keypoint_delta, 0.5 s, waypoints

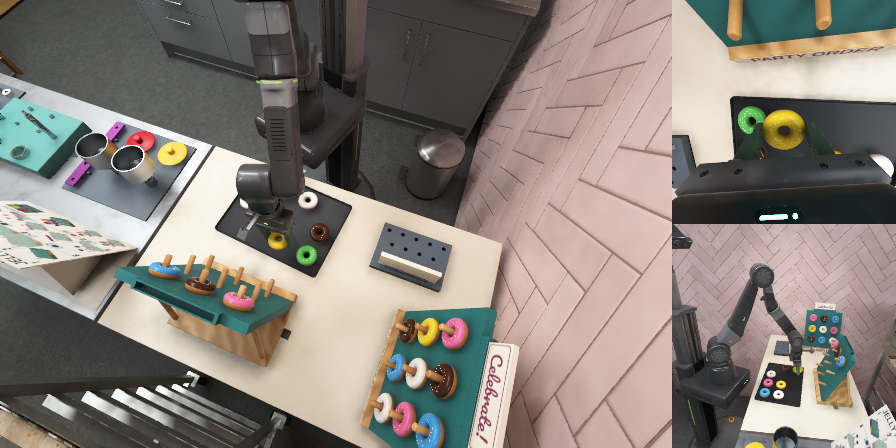R -160 807 321, 5 98 -19, -93 12 34, 56. Base. Camera 888, -1 91 41, 100 1 0

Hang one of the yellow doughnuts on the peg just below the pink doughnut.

R503481517479439392484446373 B500500500
